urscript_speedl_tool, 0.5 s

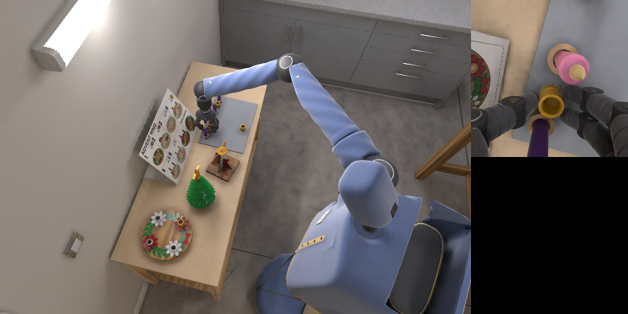R -144 1532 1042, 0 100 1, 100 0 -3, 26, tips 0 -25 177, 15 24 178, -15 24 178. Base. Camera 1576, 1 87 49, 100 -1 0

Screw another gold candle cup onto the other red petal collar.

speedl(in_tool([0.001, -0.001, -0.001, 0.00, 0.00, 0.00]), a=5)
rq_move(249)
set_thumb([0.000, 0.007, -0.007])
set_index([0.000, -0.003, -0.005])
set_middle([0.000, 0.000, -0.004])
set_base([0.000, 0.000, 0.000])
